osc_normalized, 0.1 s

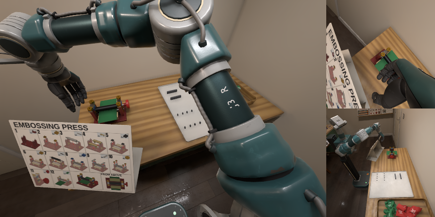R 500 195 1087, -36 -8 -93, 90 23 -37, 33, tips 15 23 124, 21 70 126, 4 72 125, -13 72 122, -28 74 109. Base. Head -17 47. Camera 130 -24 1392, 64 -20 -74, -29 -96 0

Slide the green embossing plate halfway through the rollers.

[-0.028, 0.025, 0.031, -0.001, 0.047, -0.214, 0.32, 0.000, -0.017, 0.001, 0.000, 0.013, -0.001, 0.000, 0.000, 0.000, 0.000, 0.000, 0.000, 0.000, 0.000, 0.000, 0.000, 0.000, 0.000, 0.000, 0.000]
